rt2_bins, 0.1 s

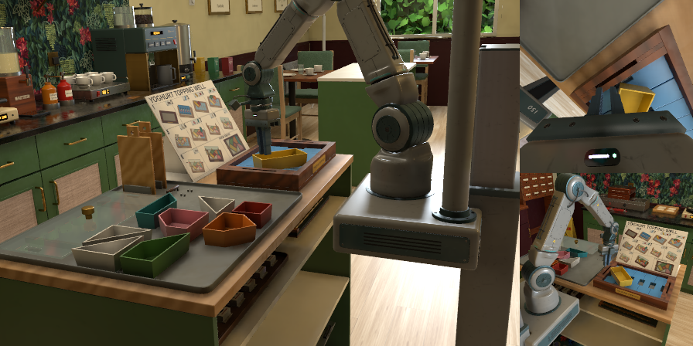R 467 -120 111, -8 4 -100, 86 -51 -8, 13. Base. Camera -136 1302 493, 38 -88 -28, -92 -39 -4

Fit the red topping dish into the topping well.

0 125 147 127 129 129 136 225 128 128 128
